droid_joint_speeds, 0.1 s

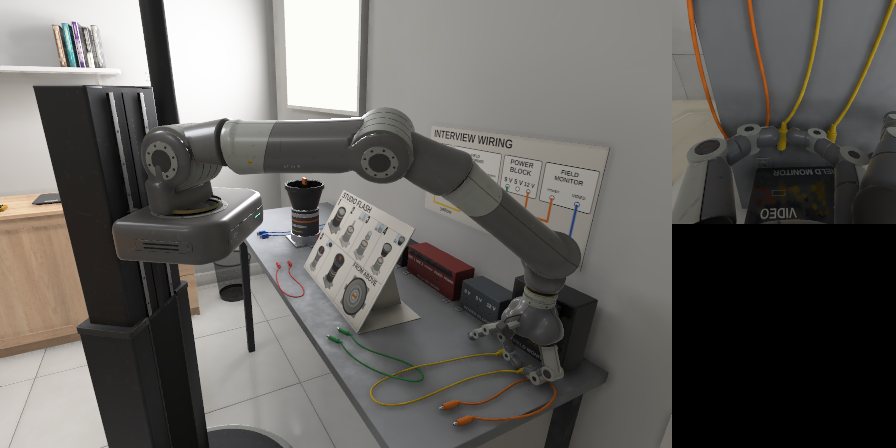R joints 8 80 24 53 -46 62 -123, 768 42 5, -1 3 -100, -51 86 3, 6, tips 0 -17 158, 30 124 157, 0 13 161, -30 124 157. Torso joints 873. Base. Camera 463 -691 579, -14 93 -33, 99 15 1

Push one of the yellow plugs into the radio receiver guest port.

[0.00, 0.00, 0.00, 0.01, 0.00, -0.01, 0.01, 1.00, 0.000, 0.000, 0.000, 0.000, -0.020, 0.016, 0.000, 0.000, 0.000, 0.000, -0.020, 0.015, 0.000, 0.000, 0.000, 0.00]
